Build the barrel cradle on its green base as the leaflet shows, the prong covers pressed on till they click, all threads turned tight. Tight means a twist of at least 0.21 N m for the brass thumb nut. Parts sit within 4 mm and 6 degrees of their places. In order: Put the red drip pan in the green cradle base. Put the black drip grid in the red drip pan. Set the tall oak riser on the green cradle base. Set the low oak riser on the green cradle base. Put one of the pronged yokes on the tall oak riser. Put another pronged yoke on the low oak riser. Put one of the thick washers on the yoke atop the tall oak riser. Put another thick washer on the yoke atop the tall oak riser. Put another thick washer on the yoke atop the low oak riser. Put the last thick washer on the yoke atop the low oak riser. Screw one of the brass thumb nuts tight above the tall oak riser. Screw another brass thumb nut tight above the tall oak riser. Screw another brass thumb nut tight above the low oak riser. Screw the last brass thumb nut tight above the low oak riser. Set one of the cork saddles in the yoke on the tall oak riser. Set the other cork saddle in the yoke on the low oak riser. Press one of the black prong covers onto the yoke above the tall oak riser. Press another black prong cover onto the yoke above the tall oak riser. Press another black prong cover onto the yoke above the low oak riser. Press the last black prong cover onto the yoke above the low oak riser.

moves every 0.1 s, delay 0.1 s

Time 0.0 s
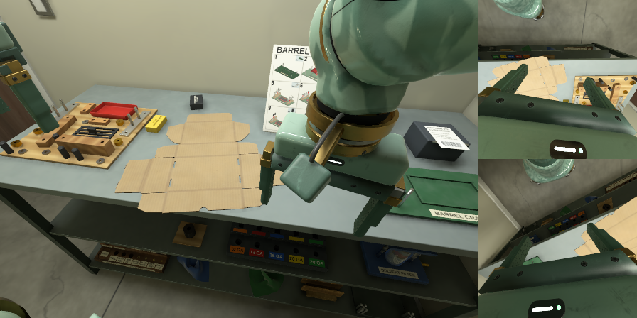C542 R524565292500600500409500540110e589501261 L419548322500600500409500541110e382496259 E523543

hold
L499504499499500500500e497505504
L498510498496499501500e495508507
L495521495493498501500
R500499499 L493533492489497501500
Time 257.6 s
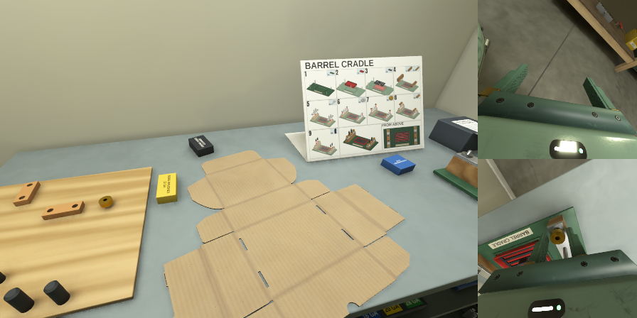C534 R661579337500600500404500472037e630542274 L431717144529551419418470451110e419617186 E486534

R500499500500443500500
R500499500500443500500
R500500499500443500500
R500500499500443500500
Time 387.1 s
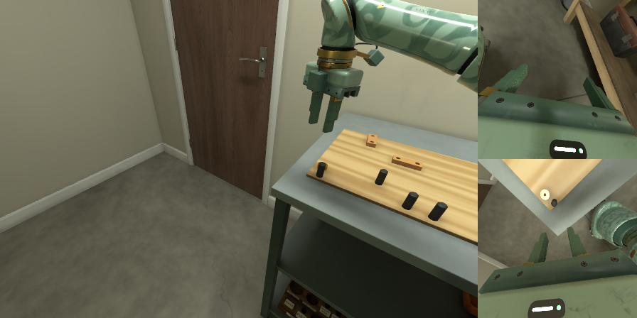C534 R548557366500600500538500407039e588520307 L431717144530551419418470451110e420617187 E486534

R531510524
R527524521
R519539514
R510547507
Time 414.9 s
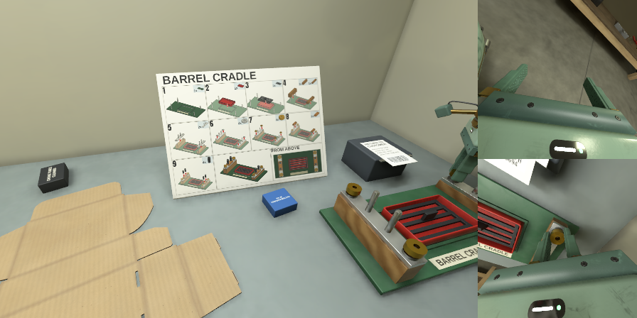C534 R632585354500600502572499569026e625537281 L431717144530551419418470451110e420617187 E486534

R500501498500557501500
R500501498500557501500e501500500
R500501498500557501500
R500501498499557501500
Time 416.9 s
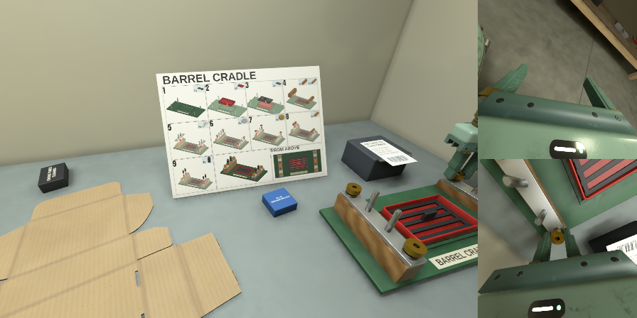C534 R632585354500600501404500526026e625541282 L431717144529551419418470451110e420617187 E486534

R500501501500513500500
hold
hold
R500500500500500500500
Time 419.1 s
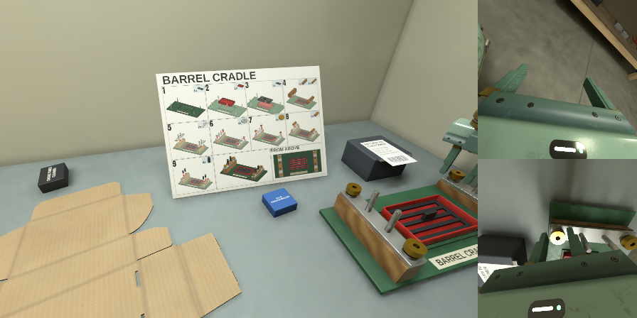C534 R632586354500600501571501430037e625539282 L431717144530551419418470451110e420617187 E486534

R500500499500443500500
R500500499500442500500
R500500500500443500500
R500499500500443500500
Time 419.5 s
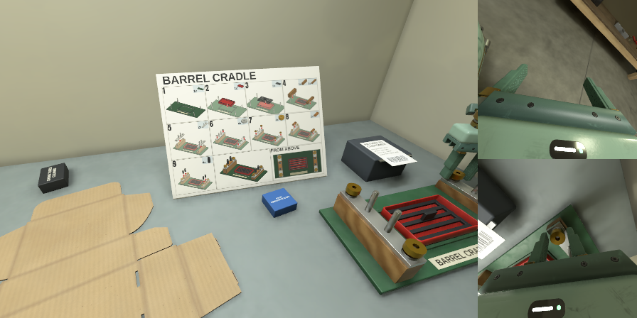C534 R632586354499600501600501506037e625538282 L430717144530551419418470451110e420617187 E486534

R500499500500443500500
R500500499500443500500
R500500499500443500500
R500499500500443500500
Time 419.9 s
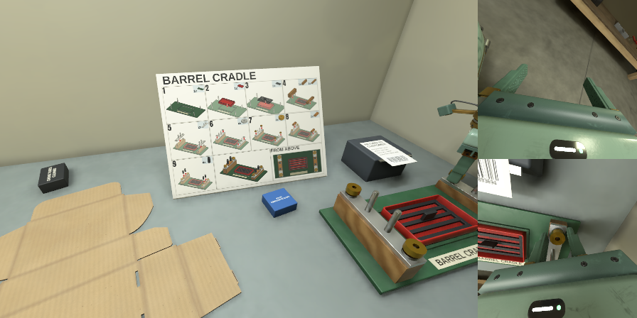C534 R632586354499600501563500578037e625538282 L430717144529551419418470451110e420617187 E486534

R500499500500443499500e501495499
R500500499500443499500
R500499499500443500500
R500499500500443500500
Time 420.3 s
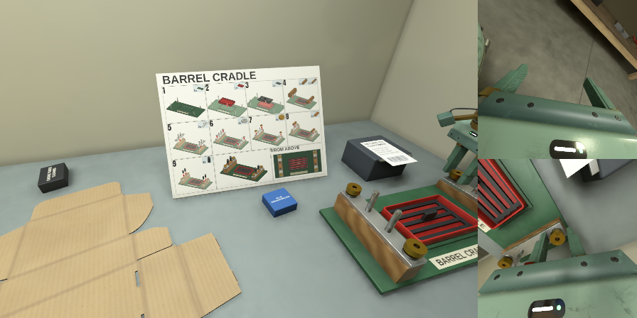C534 R632586354500600501485499599037e625536282 L430717144529551419418470451110e420617187 E486534

R500500500500447500500
R500500500500465500500
hold
R500499499500498500500
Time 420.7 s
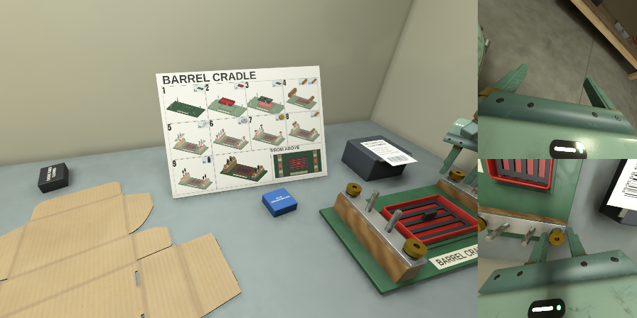C534 R632586354500600502438499578037e625536282 L430717144529551419418470451110e420617187 E486534

R500499499
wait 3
R500500500
hold
R500500500
hold
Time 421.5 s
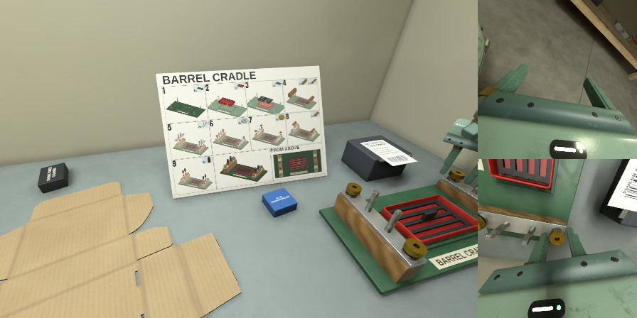C534 R632586354500600501438499578037e625536282 L430717144529551419418470451110e420617187 E486534

hold
R500500500500523500485
R500500500500546500500
R499499500500557500500
R499499500500557500500
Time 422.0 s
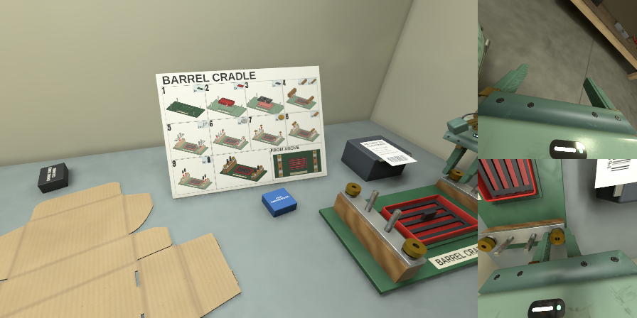C534 R632586354500600501487499599027e625537282 L430717144529551419418470451110e420617187 E486534

R499499500501557501493
R499499501501557501500
R500499501500557500500e500498500
R500499501500557500500
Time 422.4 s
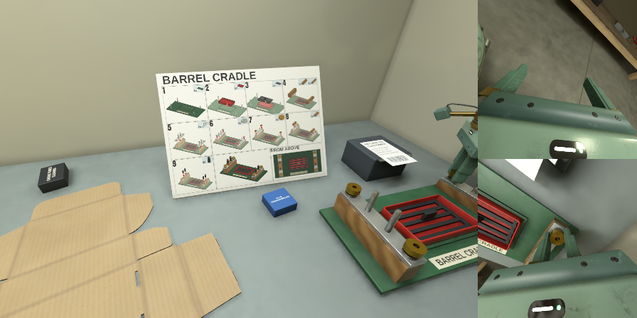C534 R632586354500600501564499577026e625537282 L430717144529551419418470451110e419617187 E486534

R500499500500558500500
R500499500500557500500
R499499500501557500500
R499499501501557500500
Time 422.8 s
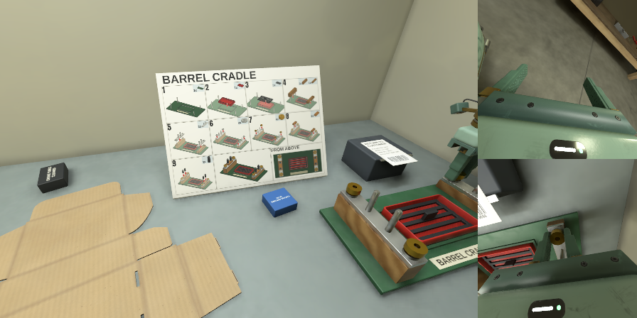C534 R632586354500600501600500504026e625538282 L430717144529551419418470451110e419617186 E486534

R499499501501557501500
R499499501501557501500
R499499500500557501500
R499499500500558501500
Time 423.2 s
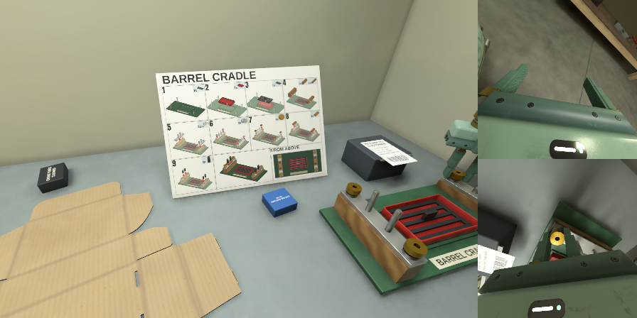C534 R632586354500600501570501428026e625539282 L430717144529551419418470451110e419617187 E486534

R499499501501557501500
R499499501501557500500e500499500
R499499501501557500500
R499499501501557501500
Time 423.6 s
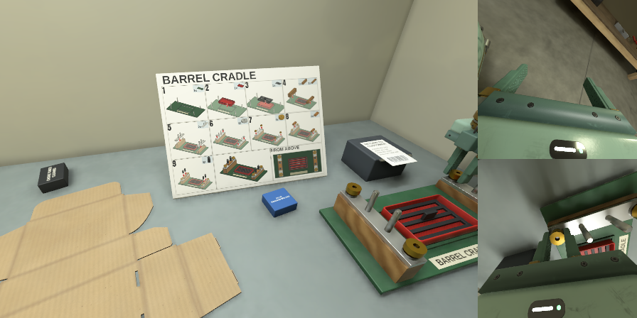C534 R632586354500600501493501400026e625540282 L430717144530551419418470451110e420617187 E486534

R499499501501557501500
R499499501501557500500
R499499501501557500500
R499498501501557500500
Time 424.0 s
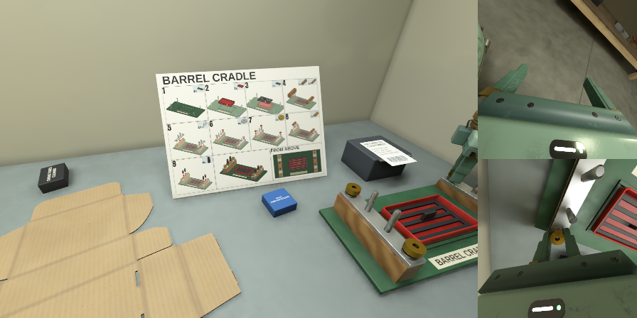C534 R632586354500600501421501438026e625541282 L430717144529551419418470451110e420617187 E486534

R499498501501557500500
R499498501501557501500
R499498501501557501500
R499498501501553500500
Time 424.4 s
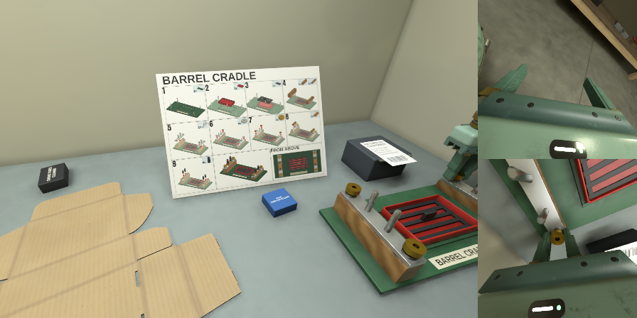C534 R632586354500600501401500516026e625542282 L430717144529551419418470451110e420617187 E486534

R499498501501534500500
R499498501501513500500
hold
hold
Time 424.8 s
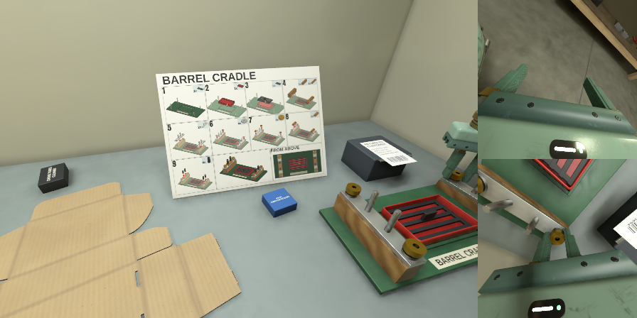C534 R632586354500600501411500546026e625543282 L430717144529551419418470451110e420617187 E486534

R499498501501478500511e501495500
R500498501501456500500
R500499500500446500500
R500500500500446500500
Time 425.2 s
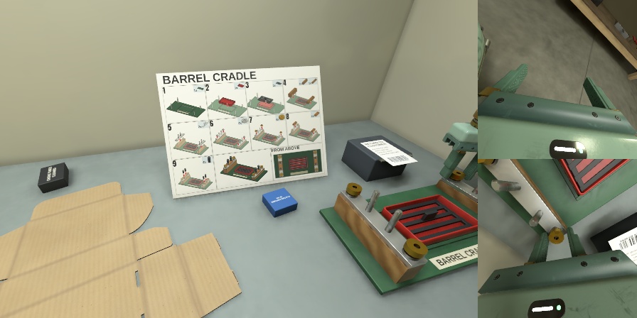C534 R632586354500600501400500497037e625541282 L431717144529551419418470451110e420617187 E486534

R500500500500447500500
R500499500500447499500
R500499499500446499500
R500499499500446500500
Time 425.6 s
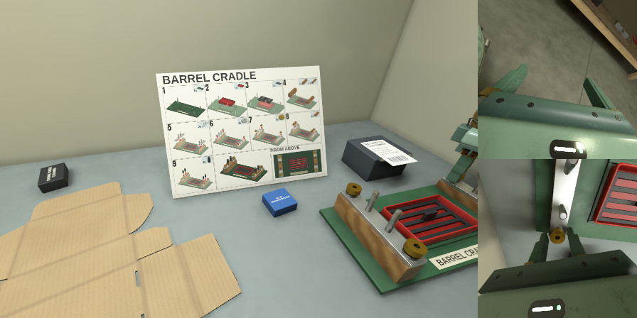C534 R632586354500600502431501428037e625540282 L430717144529551419418470451110e420617187 E486534

R500500500500447500500
R500500500500447499500
R500499500500447499500
R500499499500447500500
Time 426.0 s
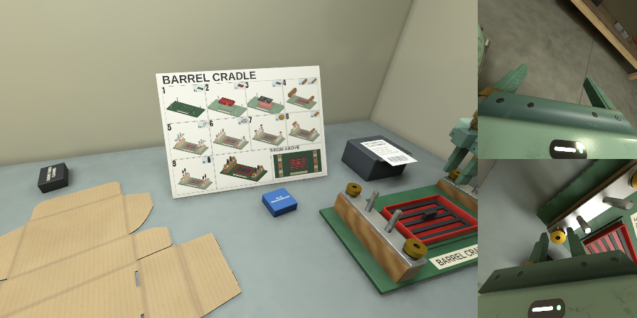C534 R632586354500600501502501400037e625540282 L431717144529551419418470451110e420617187 E486534

R500500499500447500500
R500500500500447500500e500495499
R500499500500447500500
R500499500500446500500
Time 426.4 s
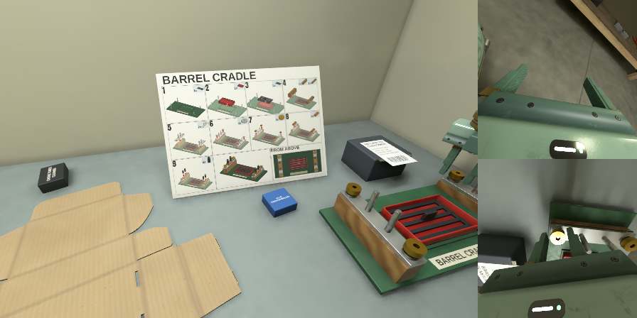C534 R632586355499600501571502430037e625539282 L430717144530551419418470451110e420617187 E486534

R500500499500446499500
R500500499500447499500
R500499499500447500500
R500499500500447500500
